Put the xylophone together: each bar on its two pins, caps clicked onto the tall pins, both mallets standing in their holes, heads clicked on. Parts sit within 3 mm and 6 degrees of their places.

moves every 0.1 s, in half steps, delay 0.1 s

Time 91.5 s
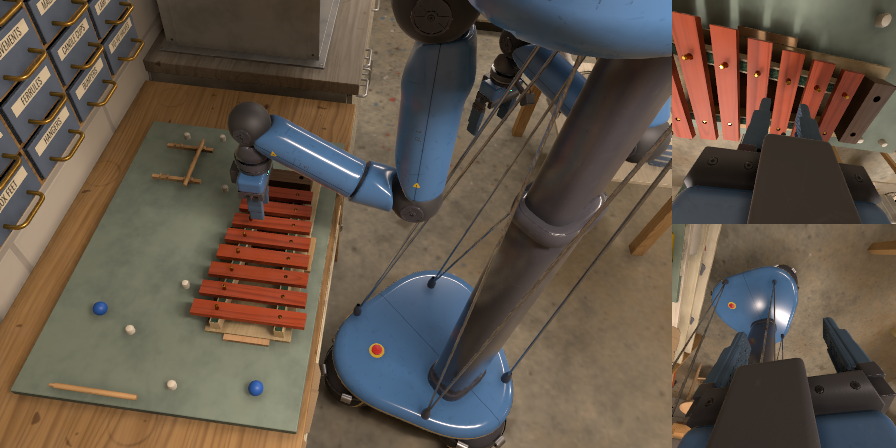C552 R605704489500600500582500557094e651652424 L470705413500600500512500599034e546667396

L459506394
L459506394
L459506394499500502497
L459504396
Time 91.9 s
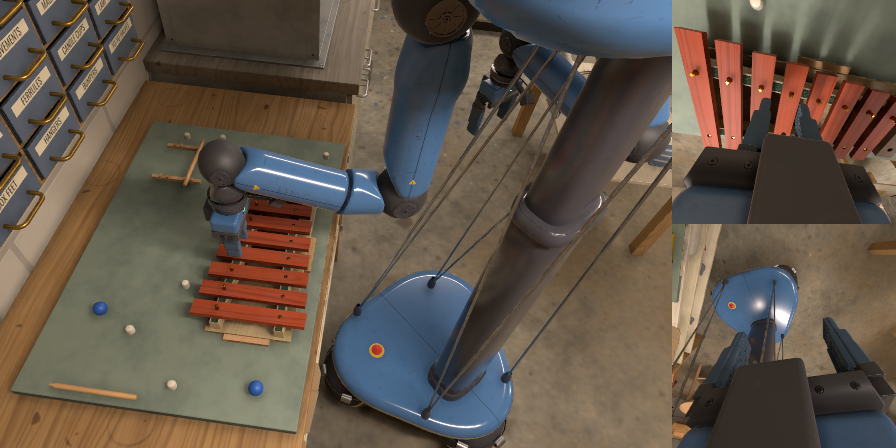C552 R605704490500600500582500557094e651652424 L461706390500600501512499599034e539668399

L459504396
L459506394
L459506394
L458506394
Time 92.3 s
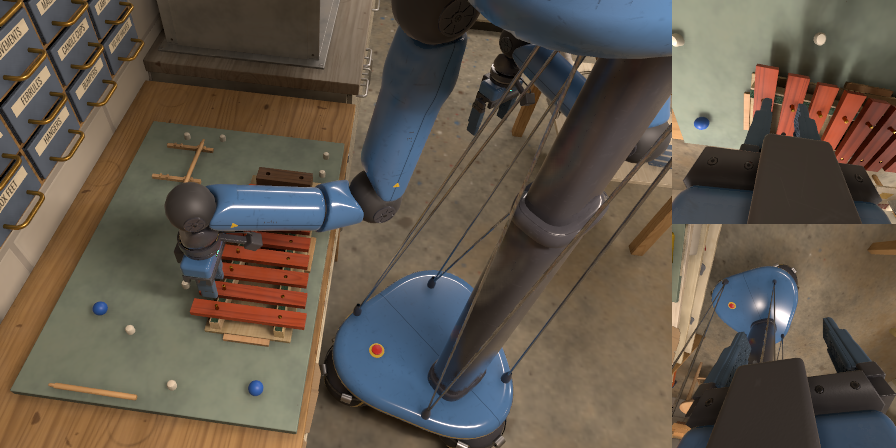C552 R605704490500600500582500557094e651652424 L452707364500600501512499599031e524667393

L458506394498502499500
L459512394
L461520397
L463532406
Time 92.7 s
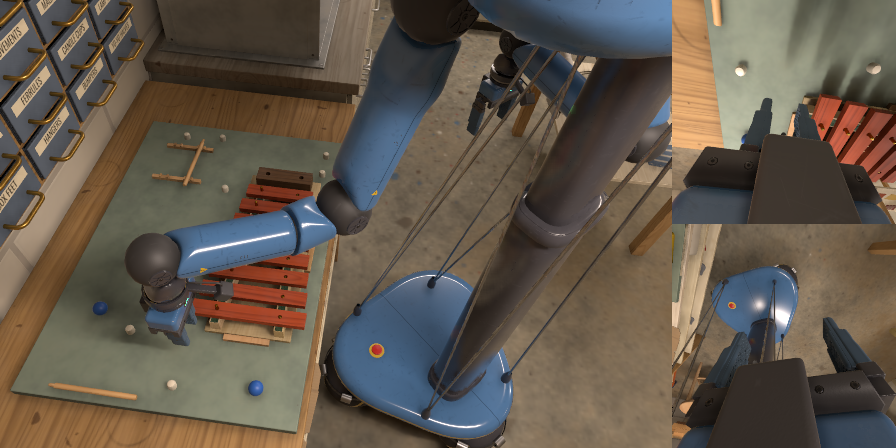C552 R605704489500600500582500557094e651652424 L444709344500600501513499599031e513664385

L467544419
L479546449
L492538477
L496524494
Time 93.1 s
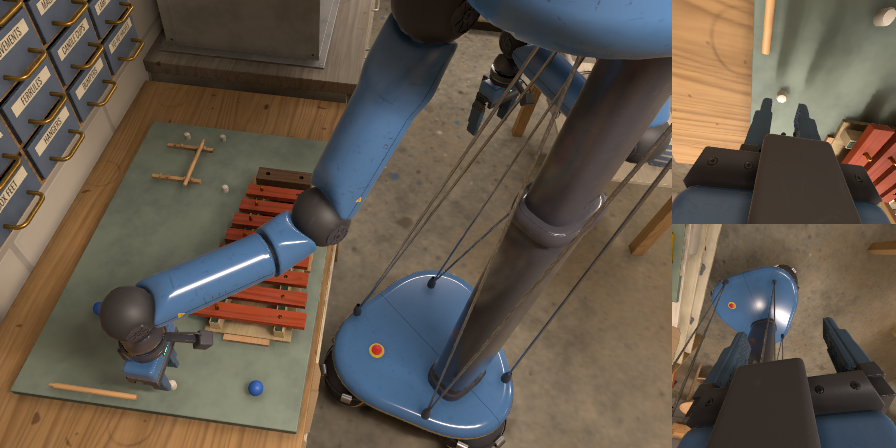C552 R605704489500600500582500557094e651652424 L438718330500600501513499599031e504658375

hold
L499502502
hold
hold
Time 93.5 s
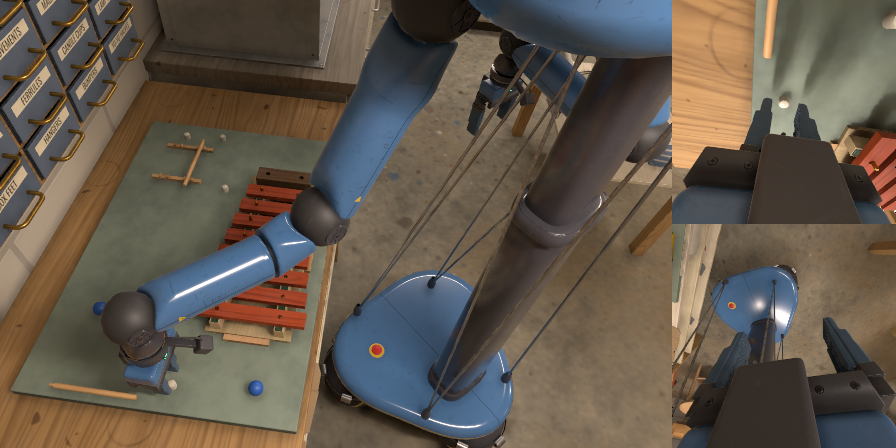C552 R605704490500600500582500557094e651652424 L438720329500600500513500599031e503658375

hold
L502506501
L504516501500498500500
L504524501
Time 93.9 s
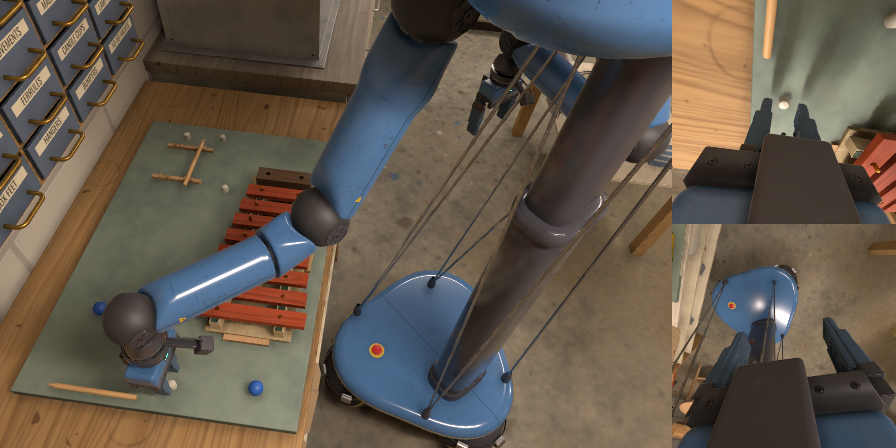C552 R605704489500600500582500557094e651652424 L438722329500600500513500599031e504658375

L502528501
L500524500
L500516500
hold
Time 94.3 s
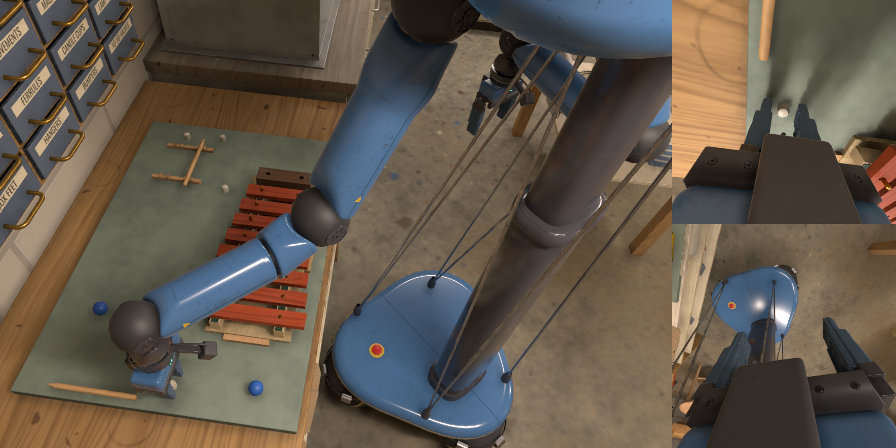C552 R605704489500600500582500557094e651652424 L439727329500600500512500599031e503658375

hold
L500500500500500500469
L500500500
hold
hold
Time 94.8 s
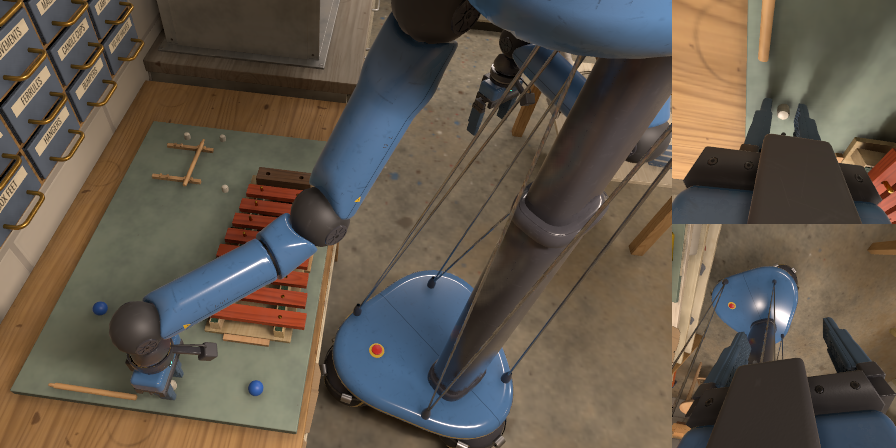C552 R605704490500600500582500557094e651652424 L439728329500600500512500599031e503658375

hold
hold
L502498501
L501488503
L503474508
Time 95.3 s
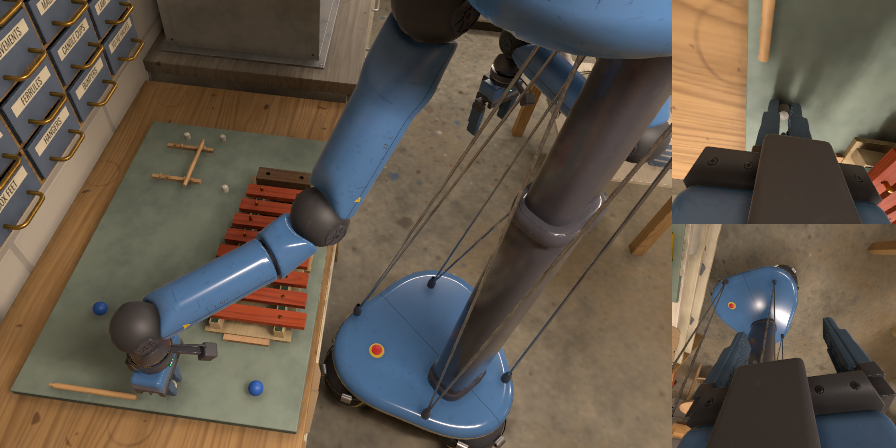C552 R605704489500600500582500557094e651652424 L439727329500600500512500599015e503658375

L512458524
L523448545
L531448564
L538454575
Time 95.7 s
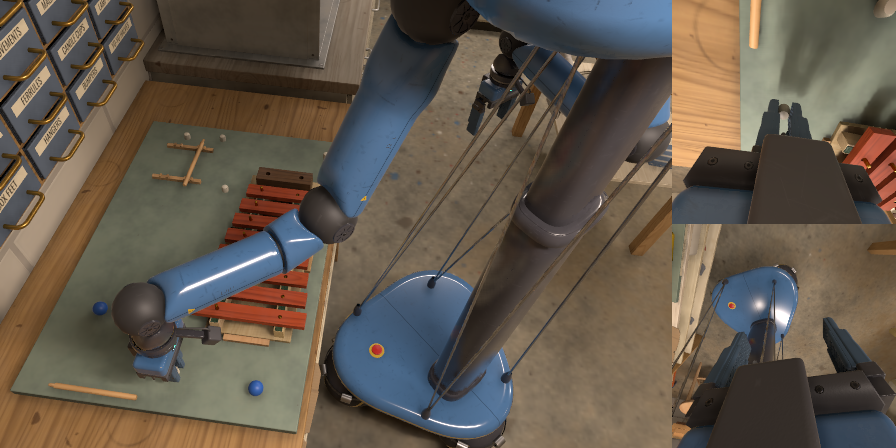C552 R605704489500600500582500557094e651652424 L442718336500600500512500599015e510662382

L540460580
L539462582
L537466576
L534472567
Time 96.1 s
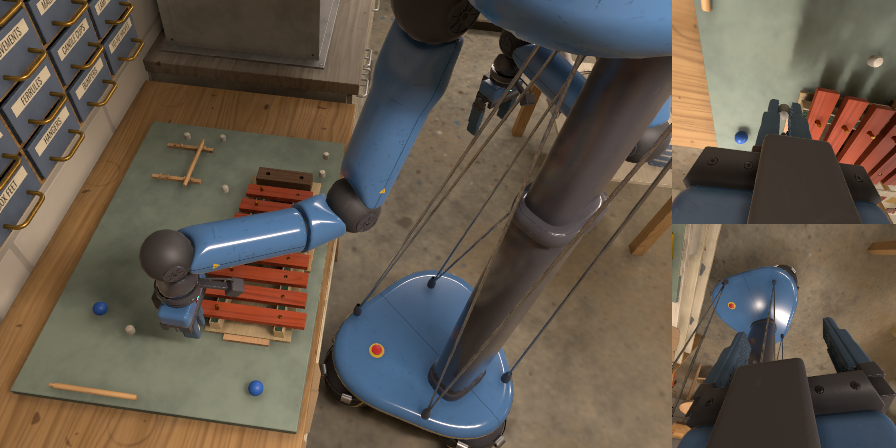C552 R605704490500600500582500557094e651652424 L449710352500600500512500599015e519665389

L526486549
L514498529
L506504513
L501506503
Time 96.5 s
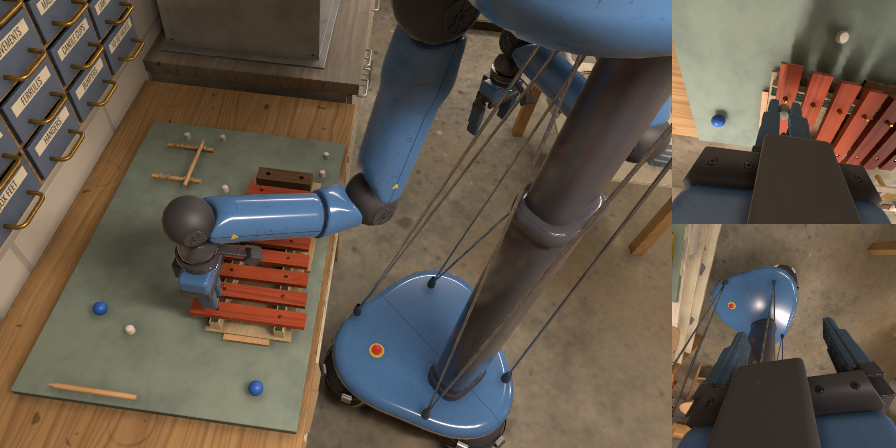C552 R605704490500600500582500557094e651652424 L455706363500600500512500599015e526667394

L500504500
hold
hold
L500502500
L500506500
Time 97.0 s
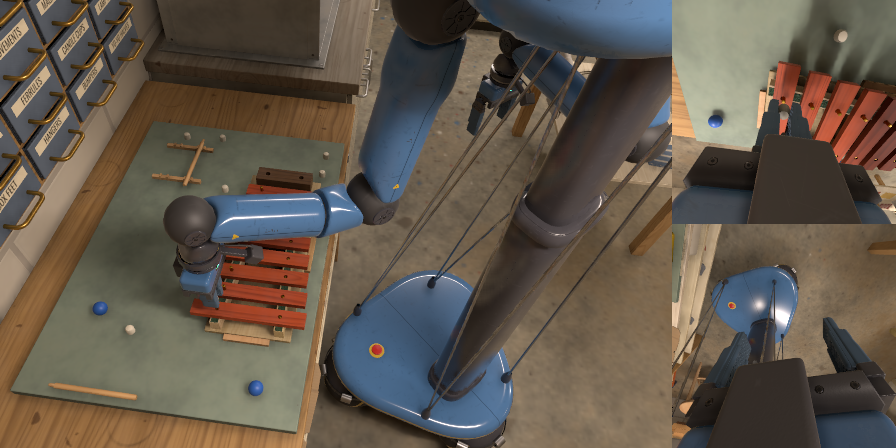C552 R605704490500600500582500557094e651652424 L455707363500600500512500599015e526667394

L502510501
L502510501
L500508500
L500508500
